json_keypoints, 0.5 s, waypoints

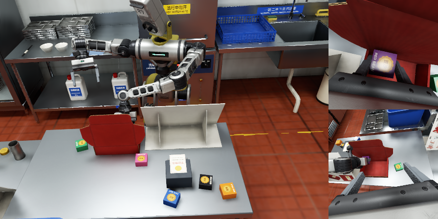R 432 -315 1147, 64 30 -71, 42 -91 0, 110. L 543 -92 908, 52 12 -85, 23 -97 0, 59. Base. Camera 1507 347 1867, -77 -18 -61, -20 98 -5
{"right": {"points": [354.3, -350.4, 1231.2, 404.4, -255.9, 1146.5, 458.7, -374.0, 1146.6]}, "left": {"points": [481.0, -106.5, 1010.1, 552.0, -130.7, 908.4, 534.1, -53.3, 908.4]}, "base": [0.0, 0.0, 0.000]}

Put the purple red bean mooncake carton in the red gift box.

{"right": {"points": [354.1, -350.4, 1231.3, 404.2, -255.8, 1146.6, 458.5, -373.9, 1146.6]}, "left": {"points": [482.2, -108.3, 987.5, 552.0, -127.7, 885.8, 536.4, -60.1, 885.9]}}
